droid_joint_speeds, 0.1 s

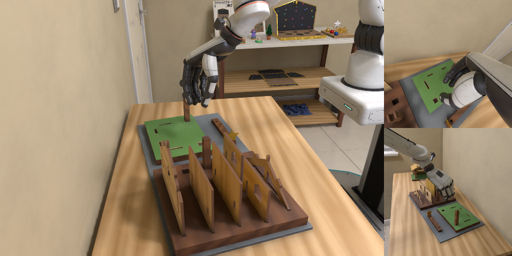R joints -19 22 98 -50 45 87, 719 160 170, 15 27 -95, 67 -73 -10, 28, tips 21 42 177, 30 91 178, 6 92 178, -18 92 172, -39 95 155. Torso joints 482. Base. Camera 832 994 533, -10 -87 -48, -99 13 -4

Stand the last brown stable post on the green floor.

[-0.11, 0.06, -0.07, 0.35, -0.34, -0.61, 0.79, 0.000, 0.000, 0.000, 0.000, 0.000, 0.000, 0.000, 0.000, 0.000, 0.000, 0.000, 0.000, 0.000, 0.000, 0.000, 0.000, 0.000, 0.000, 0.00]
